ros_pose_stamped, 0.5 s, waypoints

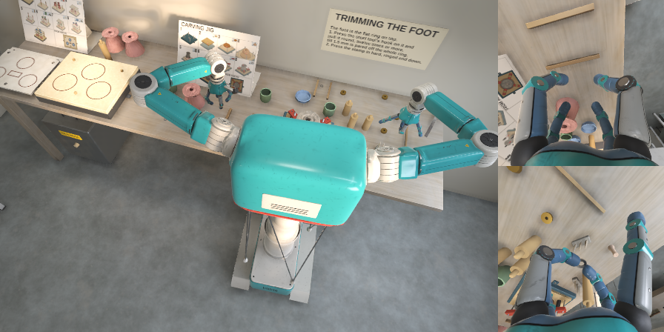R 388 -418 153, 0 1 -100, -98 20 0, 10, tips 0 -11 111, 82 0 119, 0 12 110, -87 0 116. L 352 375 185, 0 1 -100, -89 -45 0, 53, tips 0 33 123, 33 0 123, 0 -33 123, -33 0 123. Base. Camera -581 41 1256, 51 11 -86, 21 -98 0
right_pose: {position: {x: 0.3879, y: -0.4183, z: 0.1533}, orientation: {x: -0.632, y: 0.775, z: 0.002, w: 0.001}}
right_gripper: {position: 0.0100}
right_thumb: {thumb_x: 0.0000, thumb_y: -0.0111, thumb_z: 0.1106}
right_index: {index_x: 0.0823, index_y: 0.0000, index_z: 0.1190}
right_middle: {middle_x: 0.0000, middle_y: 0.0123, middle_z: 0.1105}
right_ring: {ring_x: -0.0872, ring_y: 0.0000, ring_z: 0.1160}
left_pose: {position: {x: 0.3524, y: 0.3748, z: 0.1853}, orientation: {x: -0.852, y: 0.524, z: 0.004, w: 0.003}}
left_gripper: {position: 0.0532}
left_thumb: {thumb_x: 0.0000, thumb_y: 0.0332, thumb_z: 0.1227}
left_index: {index_x: 0.0330, index_y: 0.0000, index_z: 0.1229}
left_middle: {middle_x: 0.0000, middle_y: -0.0334, middle_z: 0.1230}
left_ring: {ring_x: -0.0330, ring_y: 0.0000, ring_z: 0.1227}
base: {forward: 0.0000, left: 0.0000, turn_left: 0.000}

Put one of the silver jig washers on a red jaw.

right_pose: {position: {x: 0.4099, y: -0.2220, z: 0.1662}, orientation: {x: -0.653, y: 0.757, z: 0.028, w: 0.005}}
right_gripper: {position: 0.0000}
right_thumb: {thumb_x: 0.0000, thumb_y: -0.0080, thumb_z: 0.1086}
right_index: {index_x: 0.0819, index_y: 0.0000, index_z: 0.1192}
right_middle: {middle_x: 0.0000, middle_y: 0.0074, middle_z: 0.1076}
right_ring: {ring_x: -0.0872, ring_y: 0.0000, ring_z: 0.1161}
left_pose: {position: {x: 0.3529, y: 0.3749, z: 0.1849}, orientation: {x: -0.852, y: 0.524, z: 0.004, w: 0.003}}
left_gripper: {position: 0.0539}
left_thumb: {thumb_x: 0.0000, thumb_y: 0.0333, thumb_z: 0.1227}
left_index: {index_x: 0.0336, index_y: 0.0000, index_z: 0.1228}
left_middle: {middle_x: 0.0000, middle_y: -0.0332, middle_z: 0.1230}
left_ring: {ring_x: -0.0328, ring_y: 0.0000, ring_z: 0.1228}
base: {forward: -0.0001, left: 0.0000, turn_left: -0.001}
